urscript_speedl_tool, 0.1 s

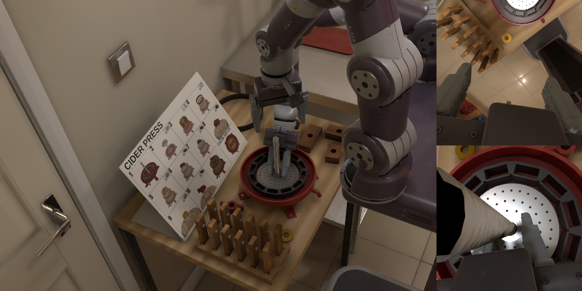R 38 1146 980, -20 81 -56, -94 0 34, 31. L 43 813 845, 0 100 0, 99 0 17, 94. Base. Camera 1219, -9 72 69, 99 12 0

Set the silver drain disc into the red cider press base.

speedl(in_tool([0.000, -0.001, 0.004, 0.00, 0.00, 0.00]), a=5) # right
rq_move(255) # right
speedl(in_tool([-0.023, -0.005, 0.038, 0.00, 0.00, 0.13]), a=5) # left
rq_move(0) # left
set_base([0.000, 0.000, 0.00])
